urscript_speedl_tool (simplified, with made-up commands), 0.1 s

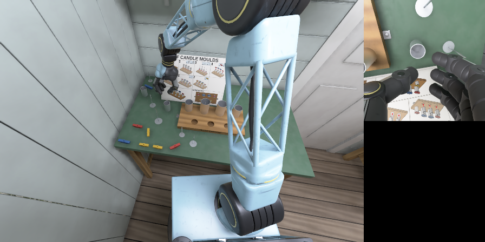R -94 602 656, -14 99 4, -94 -15 30, 20, tips 0 -23 176, 30 20 178, 0 20 178, -30 20 178. Base. Camera 745, 0 82 58, 100 0 0

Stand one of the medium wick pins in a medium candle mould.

speedl(in_tool([0.030, 0.234, 0.074, 0.00, 0.00, 0.00]), a=5)
rq_move(222)
set_thumb([0.000, 0.000, 0.000])
set_index([0.000, 0.000, 0.000])
set_middle([0.000, 0.000, 0.000])
set_ring([0.000, 0.000, 0.000])
set_base([0.000, 0.000, 0.00])
